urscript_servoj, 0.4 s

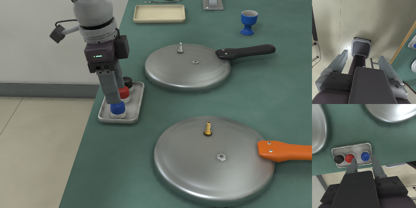R joints 20 51 33 77 -26 18 98, 440 -358 67, 0 -14 -99, -100 7 0, 44. L joints -28 29 21 97 0 34 28, 414 -1 240, 0 0 -100, 0 -100 0, 94. Torso joints 880. Camera -185 -445 488, 81 0 -59, -1 -100 -2
servoj([0.3483, 0.8874, 0.5810, 1.3512, -0.4502, 0.3056, 1.7180]) # right
rq_move(135) # right
servoj([-0.4931, 0.5026, 0.3588, 1.6863, -0.0016, 0.5942, 0.4949]) # left
rq_move(0) # left
set_torso([0.880])

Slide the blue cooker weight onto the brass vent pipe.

servoj([0.3532, 0.9453, 0.6156, 1.2944, -0.5049, 0.2734, 1.7677]) # right
